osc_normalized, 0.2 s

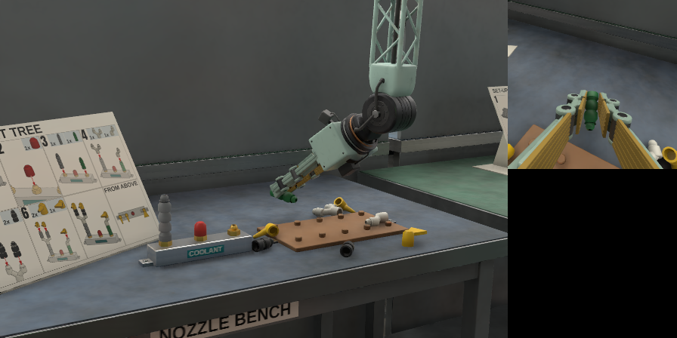R 649 630 881, 75 28 -59, 32 -95 -4, 23. Base. Camera -731 1467 1263, 86 -47 -21, -48 -88 1

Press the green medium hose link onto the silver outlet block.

[-0.056, 0.076, 0.059, 0.276, -0.047, -0.254, 1.00, 0.000, 0.000, 0.000]
